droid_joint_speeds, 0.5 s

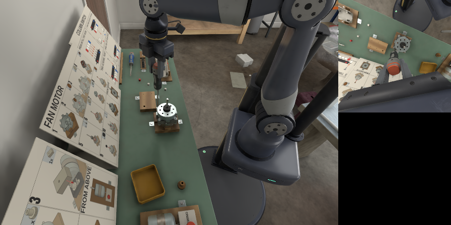R joints 85 20 73 0 87 118, 95 -427 257, 0 1 -100, 39 92 1, 30. Torso joints 442. Base. Camera 592 -210 652, -63 -20 -75, -36 93 5

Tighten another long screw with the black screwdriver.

[0.01, 0.01, -0.03, 0.00, 0.02, 0.87, 0.81, 0.000, 0.000, 0.000, 0.000]
